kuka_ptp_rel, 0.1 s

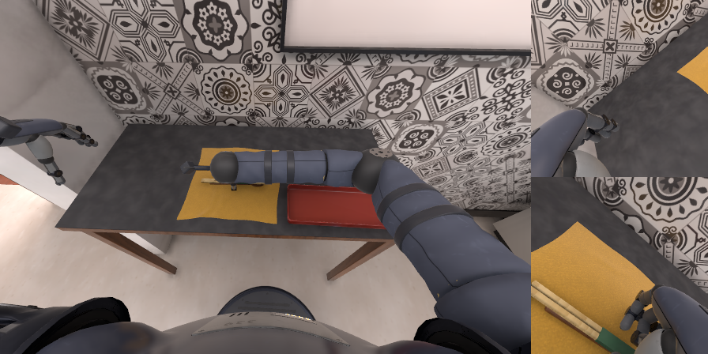R joints 71 0 -93 91 34 -88 91, 497 122 19, 0 0 -100, 100 3 0, 14, tips 17 26 107, 17 67 108, 6 43 74, -10 41 66, -22 39 59. L joints -4 60 40 121 69 -97 10, 406 466 203, 0 0 -100, -100 0 0, 96, tips 15 12 123, 21 -106 124, 4 -106 125, -13 -107 122, -28 -104 102. Torso joints 642. Base. Head 3 53. Camera 124 4 545, 60 3 -80, 5 -100 0

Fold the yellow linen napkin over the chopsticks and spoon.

R: PTP_REL {A1 0.61, A2 0.11, A3 0.73, A4 0.59, A5 0.64, A6 -0.78, A7 -0.32}
R: GRIP(14.7)
